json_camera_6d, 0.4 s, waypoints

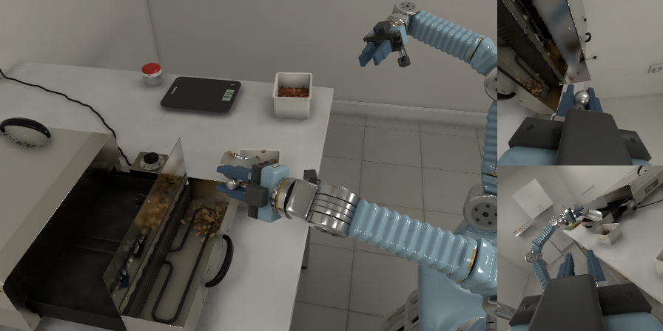R 303 -266 1171, -56 63 -54, -73 -5 69, 27. L -43 25 874, -80 -21 56, 7 -96 -26, 25. Camera 1668, -5 -74 -67
{"right": {"position": [0.303, -0.266, 1.171], "rotation": [-0.402, -0.776, -0.487, -0.727, -0.053, 0.685], "gripper": 0.027}, "left": {"position": [-0.043, 0.025, 0.874], "rotation": [-0.592, 0.168, -0.788, 0.074, -0.962, -0.261], "gripper": 0.025}}

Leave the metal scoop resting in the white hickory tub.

{"right": {"position": [0.303, -0.266, 1.171], "rotation": [-0.402, -0.776, -0.486, -0.726, -0.053, 0.685], "gripper": 0.027}, "left": {"position": [-0.011, 0.030, 0.952], "rotation": [-0.634, 0.225, -0.740, -0.029, -0.963, -0.267], "gripper": 0.000}}
